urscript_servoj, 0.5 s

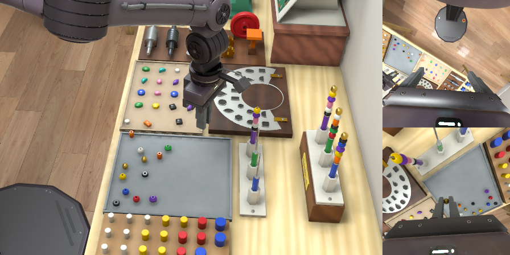R joints 99 62 -120 85 -68 6 -11, 490 -413 124, 0 0 -100, -82 -57 0, 12. L joints 155 7 -109 116 -46 53 -150, 304 -53 413, 0 0 -100, 0 100 0, 110. Torso joints 855. Base. Camera 85 -1170 922, 32 65 -69, 90 -43 2
servoj([1.7194, 1.0771, -2.0940, 1.4882, -1.1812, 0.0969, -0.1979]) # right
rq_move(227) # right
servoj([2.7103, 0.1195, -1.8959, 2.0183, -0.8038, 0.9263, -2.6223]) # left
rq_move(0) # left
set_torso([0.855])
set_base([0.000, 0.000, 0.0000])

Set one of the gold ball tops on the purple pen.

servoj([1.7990, 0.9272, -2.1202, 1.2382, -1.2626, 0.2472, -0.6629]) # right
rq_move(239) # right
set_base([0.000, 0.000, -0.0002])
